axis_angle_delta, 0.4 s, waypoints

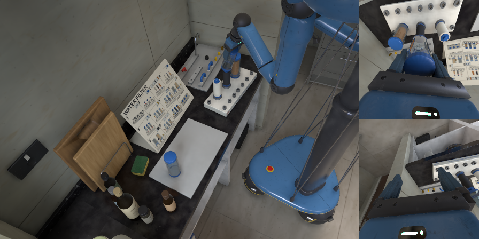R 355 -82 992, 27 13 -95, -43 90 0, 94. L 427 242 1062, 29 5 -95, -18 98 0, 60. Base. Camera -513 856 1988, 59 -17 -79, -44 -89 -13

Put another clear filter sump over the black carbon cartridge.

right position: 0.0 0.0 0.0
left position: 2.6 0.5 -7.8; rotation: -0.16 0.99 0.00 12.2; gripper: 5.1
base: 0.0 0.0 0.0
